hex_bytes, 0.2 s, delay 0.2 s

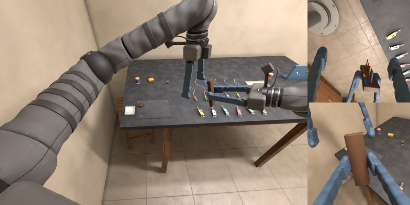R 232 357 426, -77 34 54, 57 0 82, 32. L 154 332 440, 13 99 -9, 57 0 82, 124. Camera 631, 0 69 72, 100 0 0

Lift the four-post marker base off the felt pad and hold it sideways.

8058037EC7FF800800D297FE801800800800801000
